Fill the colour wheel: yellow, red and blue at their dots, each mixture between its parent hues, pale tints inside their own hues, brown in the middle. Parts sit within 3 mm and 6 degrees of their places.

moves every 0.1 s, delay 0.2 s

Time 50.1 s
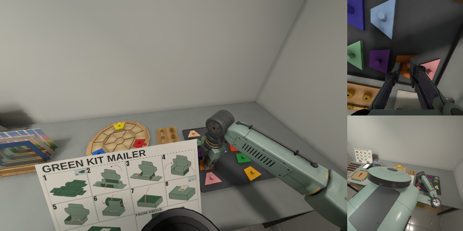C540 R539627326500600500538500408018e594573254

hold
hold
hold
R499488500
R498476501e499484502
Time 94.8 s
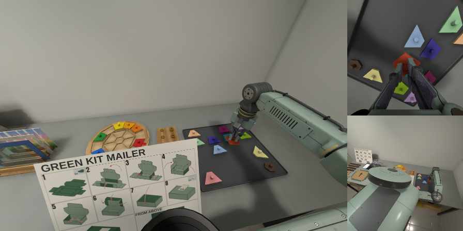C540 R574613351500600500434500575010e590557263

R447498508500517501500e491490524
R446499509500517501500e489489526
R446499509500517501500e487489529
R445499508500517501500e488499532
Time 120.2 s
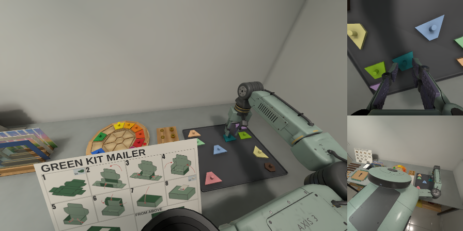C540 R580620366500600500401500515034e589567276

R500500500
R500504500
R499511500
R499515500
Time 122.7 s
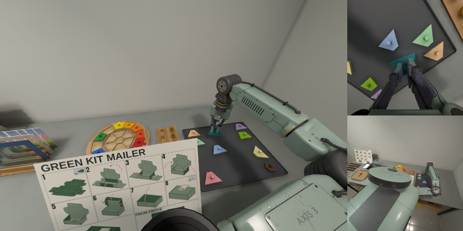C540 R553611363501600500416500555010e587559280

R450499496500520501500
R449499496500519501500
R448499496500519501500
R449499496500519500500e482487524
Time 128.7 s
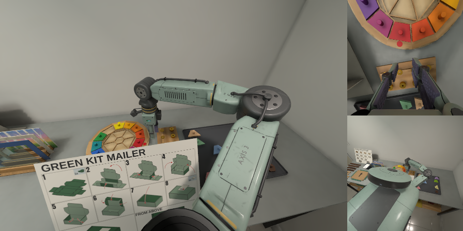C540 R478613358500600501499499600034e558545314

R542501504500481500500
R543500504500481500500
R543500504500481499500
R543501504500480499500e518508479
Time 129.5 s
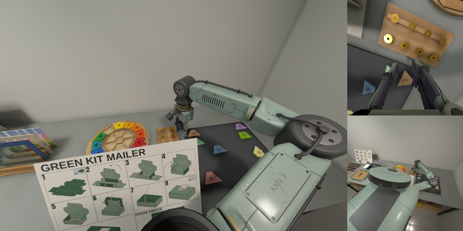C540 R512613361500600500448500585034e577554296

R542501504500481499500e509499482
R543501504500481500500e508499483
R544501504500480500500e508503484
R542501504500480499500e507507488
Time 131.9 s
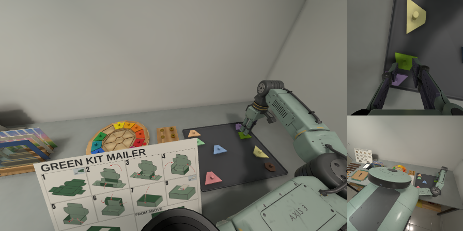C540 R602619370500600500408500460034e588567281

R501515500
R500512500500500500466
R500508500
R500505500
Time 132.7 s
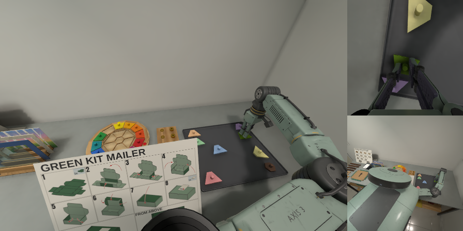C540 R603626370500600500409500460014e588571281

hold
hold
R500486500500503500500
R498472500500506500500e498483500
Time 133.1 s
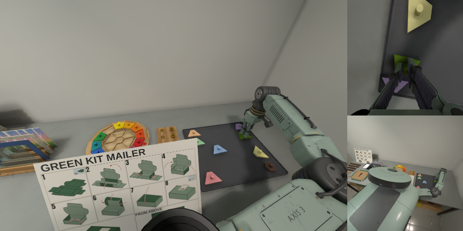C540 R603626370500600500409500460011e588571281

R491466500500512500500e497478500
R482471501500516500500
R473482501500518500500
R466491501500519500500
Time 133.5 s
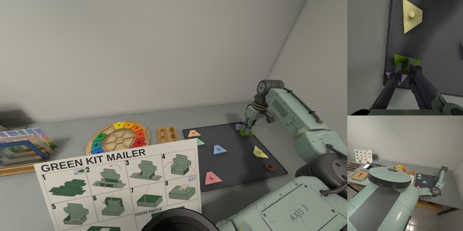C540 R601617370500600500405500468010e587566281

R463497501500520501500
R462498502500520501500e499496502
R462499502500519501500e498494503
R463499502500519500500e497495506
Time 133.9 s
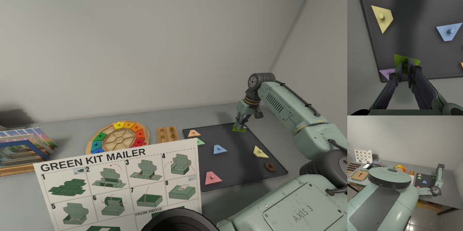C540 R588612370501600500400501495010e587563281

R463499502500519501500e497496506
R463499502500519501500e496495508
R462499502500520500500e495494509
R462499502500520500500e495496509
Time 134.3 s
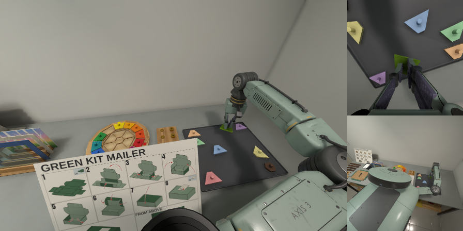C540 R572611371500600500403500523010e586561282

R462499502500520501500e494495511
R462499501500519501500e493494512
R463499501500519500500e493495512
R462500502500519500500e492494513
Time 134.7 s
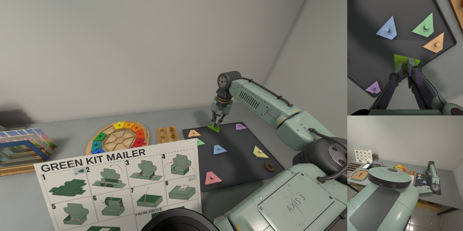C540 R558611372500600500412500547010e584559286

R463500502500519501500e491494514
R462500502500520501500e490493514
R463499501500519500500
R462499502500520500500
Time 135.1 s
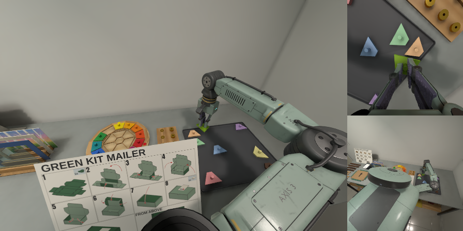C540 R540611373500600500431500572010e580556292

R463500502500519500500
R463500502500519501500e486492516
R462500502500520501500
R462500501500520500500
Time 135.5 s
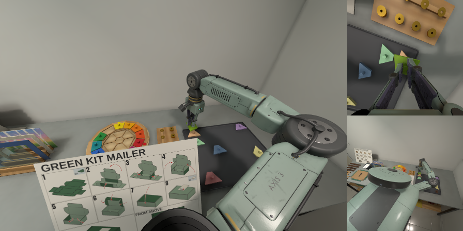C540 R525611373501600500453501588010e575553299

R462500502501519500500
R463500502501519500500e482492516
R464500501500519501500e481492516
R463500501500519501500e479493517
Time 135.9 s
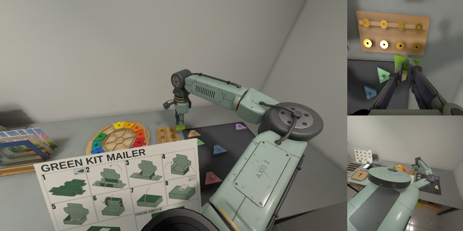C540 R508611374501600500480500598010e568550307

R462500502500520500500e478495518
R462500502500520500500e477494517
R463500502500519500500e476494516
R463501502500518500500e475494515
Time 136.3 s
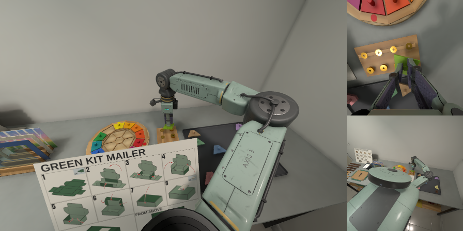C540 R493611375500600500509500600010e559547314

R459501502501515500500e473496516
R456501502501511501500e468490515
R450502501500507501500e456473510
R446501502e444463506
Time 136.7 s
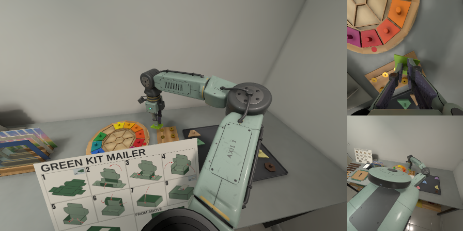C540 R477611376501600500534500594010e548545321

R445500503e443472506
R444500503501499500500e445485507
R445502503501498500500e448495507
R444502502e448500507
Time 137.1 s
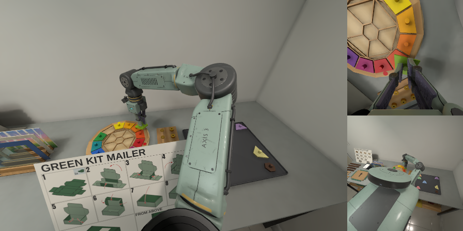C540 R454612377500600499540501592010e526534325

R444502502e447501504
R445503502500501501500e445503501
R444504503500502501500e443505497
R448506502501504500500e444506494
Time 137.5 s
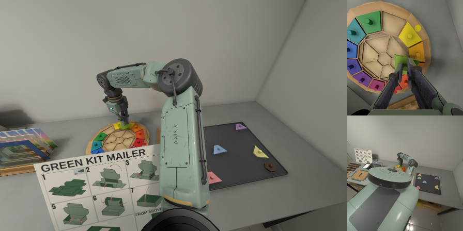C540 R431613378501600500538500592010e503533328

R460509501501504500500e454506493
R471511501501504501500e466506494
R486507502e483503496
hold
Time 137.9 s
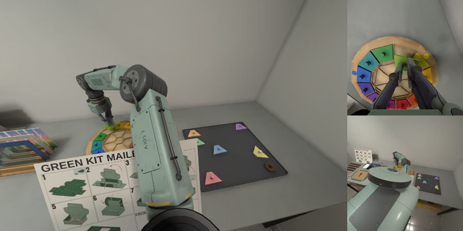C540 R409615378501600500542500591010e480536326

R501500500500500500500
hold
R500502500
R500510499
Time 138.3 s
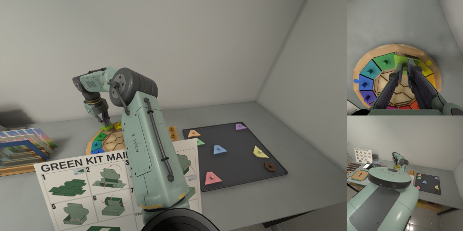C540 R406617379500600500544500590010e476536325

R501519499e497504501
R501520500500501500500e496504501
R500513500e497503501
R500506500e499502501
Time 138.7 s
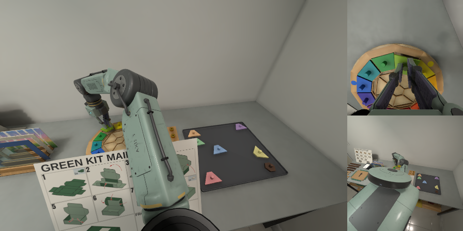C540 R406621379500600500544500590010e475538325

R500502500
R500501500
hold
R500501500500500500510
hold
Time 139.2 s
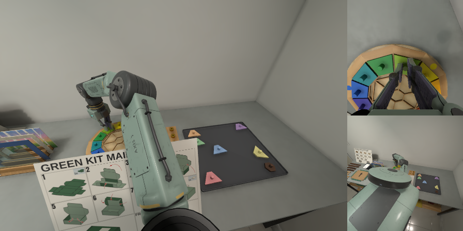C540 R406624379500600500545500589010e475538326

hold
hold
R500497500500500500514
R502486500
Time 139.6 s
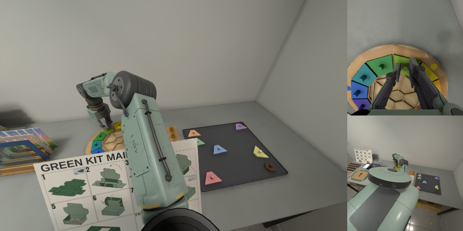C540 R406625379500600500545500589021e475538326

R508474499500499500500
R525474495500495500500e531482501
R543482492500492500500e554486507
R554490491500492500500e565492508
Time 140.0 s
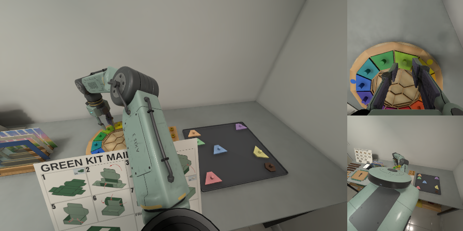C540 R408617378500600500544500590034e477536325

R557495490499493500500e566496504
R557497490499495500500e563497500
R556499490e559499496
R557500490e559505494
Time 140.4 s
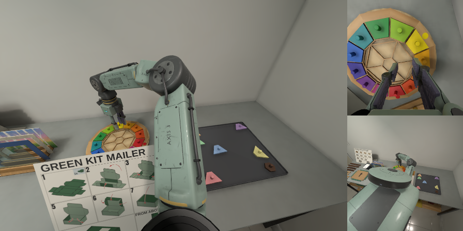C540 R430614374500600500534500594034e501531327

R557500489499499499500e561514494
R558499490499498499500e562521492
R556499490499496500500e560527490
R556500490499493500500e560535488
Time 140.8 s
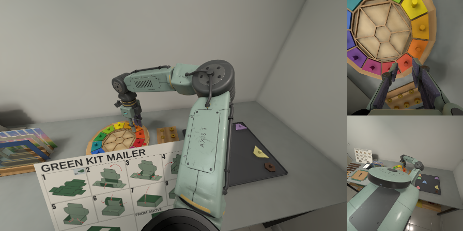C540 R454613370500600501532500595034e527533324

R555500490500489500500e554532484
R554501491499485499500
R552500491499482499500
R550500491499481499500
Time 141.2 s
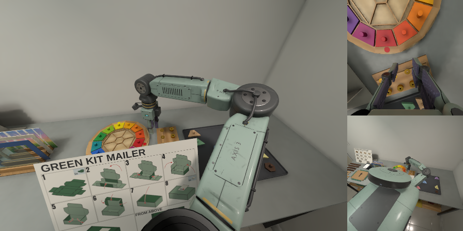C540 R477613365499600501520499598034e552545318

R551501490499480499500e534507469
R552501490499480499500e532507467
R551500491500480500500e530508466
R551501491500480500500e528511466
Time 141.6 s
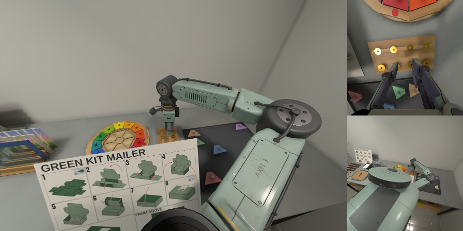C540 R499613362500600500492500600034e567549306

R551501491499480499500e524510467
R552501490499480499500e522511466
R551501491500480499500e520510466
R551501491500480500500e517507466
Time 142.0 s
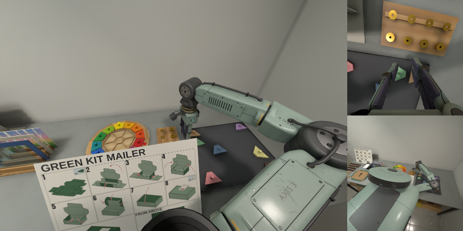C540 R520613358500600500464500593034e579553292

R551501491500480500500e513501466
R551501490500481499500e511503468
R550501490500481499500e510508471
R551501491499480499500e509510473
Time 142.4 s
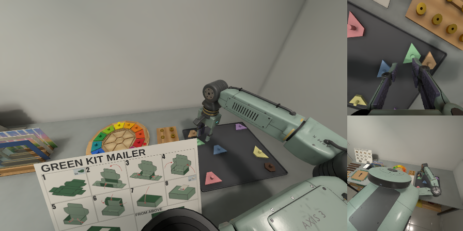C540 R542613354499600500439499579034e587556277

R551502491499480500500e507510476
R550502491500480499500e506509477
R550502491500480499500e505509479
R549501491500480499500e504508481
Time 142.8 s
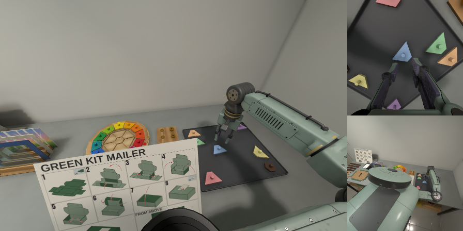C540 R564614350499600500419500558034e591560265

R551502491500480500500e503507483
R550502491500481500500e502506486
R551503491500480499500e501505489
R547504491500481499500e501504492
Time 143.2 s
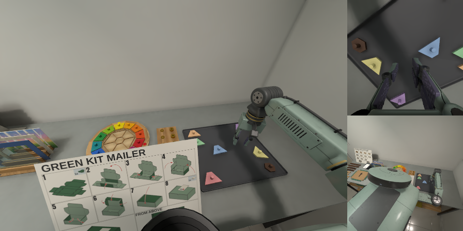C540 R585615346499600500406499533034e593564257

R543504492500479499500
R527503495500467499500
R510502498500452499500e501506501
R500500501500445499500e500502500
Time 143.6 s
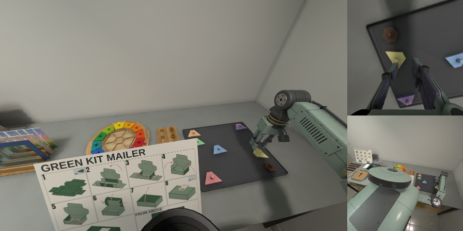C540 R604616342500600500400500503034e593566253

R499500501500443499500
R500500500500443500500e500503500
R500500500500443500500
R500500500500444500500e500502499
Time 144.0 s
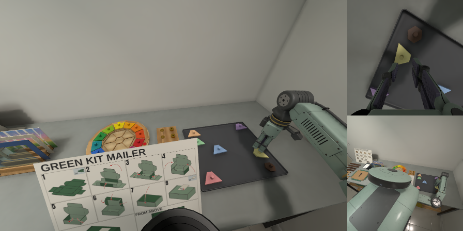C540 R605616342500600500428500431034e593568253

R499500500500447500500
R500500500500466500500
R500500500500487500500
hold
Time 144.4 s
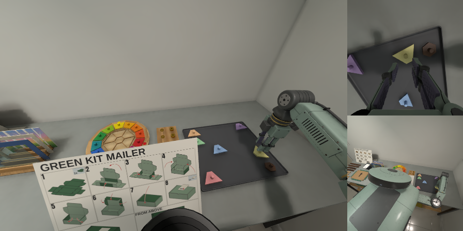C540 R605616342500600500496500400034e594569253

hold
R500500500500478500500e500498499
R500500500500455500500
R500500500500445500500
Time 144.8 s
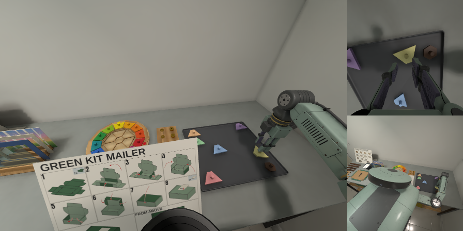C540 R605616342500600500504500400034e594570253

R500501500500444500500e500502500
R500501500500443500500
R501501500500447500500
R507506499500462500500
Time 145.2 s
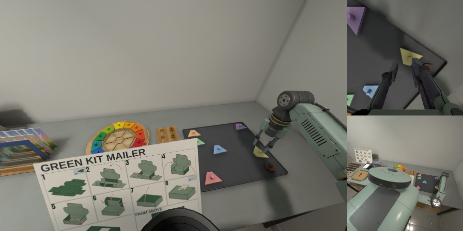C540 R605616342500600500574500433034e594571254

R513511497500482499500e500503497
R511509497500493499500
hold
R501499501500500500500
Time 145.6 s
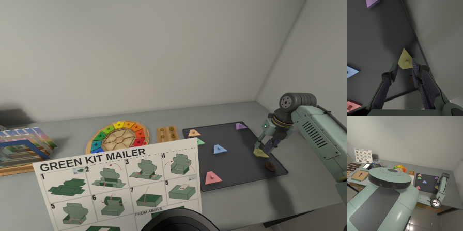C540 R608618341500600500596500473034e594572253

hold
hold
R501507500
R501514500
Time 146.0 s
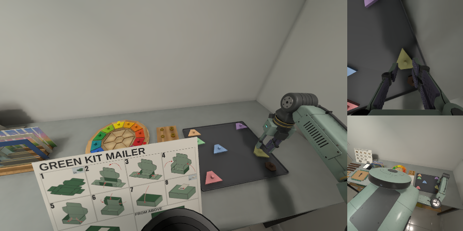C540 R609618341500600500596500474034e594572253

R501516500
R500512500500500500466
R500508500
R501505500
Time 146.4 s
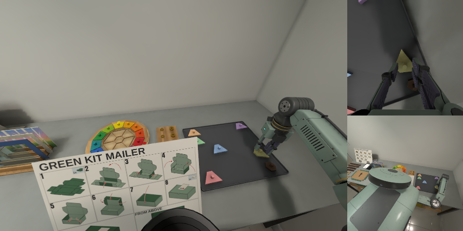C540 R609623341500600500596500474034e594574253

hold
hold
hold
hold
